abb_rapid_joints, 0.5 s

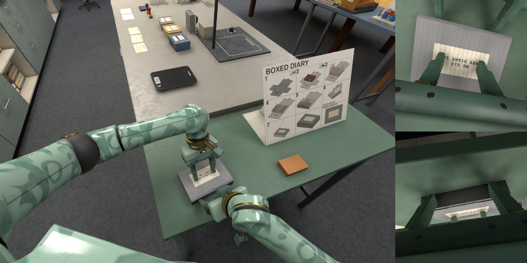R joints 19 19 -64 112 31 -82 50, 344 21 23, 42 38 -82, -68 74 0, 90. L joints 50 23 -66 85 104 -107 129, 402 74 46, -25 -23 -94, -67 74 0, 56. Torso joints 427. Base. Camera 111 20 610, 62 17 -76, 26 -97 0
T_ROB_R: MoveAbsJ [19.1,19.3,-63.6,111.5,31.5,-81.8,49.6], vmax, fine, tool0;
T_ROB_R: g_MoveTo 89.7;
T_ROB_L: MoveAbsJ [49.8,23.0,-65.7,85.0,104.2,-106.6,128.9], vmax, fine, tool0;
T_ROB_L: g_MoveTo 55.6;
Set_torso [426.9];
Set_base [0.0,0.0,0.0];

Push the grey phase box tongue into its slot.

T_ROB_R: MoveAbsJ [20.9,24.8,-61.3,117.7,37.5,-84.4,49.9], vmax, fine, tool0;
T_ROB_L: MoveAbsJ [52.2,24.4,-66.2,88.6,107.6,-108.7,132.8], vmax, fine, tool0;
Set_base [0.1,0.0,0.0];
